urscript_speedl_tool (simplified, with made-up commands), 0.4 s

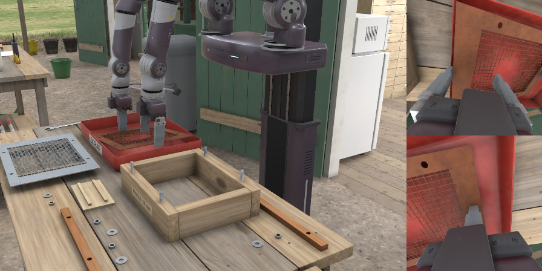R -297 509 1485, -2 100 0, -48 -1 88, 0. L -161 456 1252, -8 99 11, -49 -13 86, 94. Base. Camera 532, 0 34 94, 100 0 0

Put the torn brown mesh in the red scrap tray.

right: speedl(in_tool([-0.002, 0.055, 0.003, 0.00, 0.00, 0.00]), a=5)
right: rq_move(255)
left: speedl(in_tool([-0.002, 0.042, 0.042, 0.00, 0.00, 0.00]), a=5)
left: rq_move(0)
set_base([0.000, 0.000, 0.000])
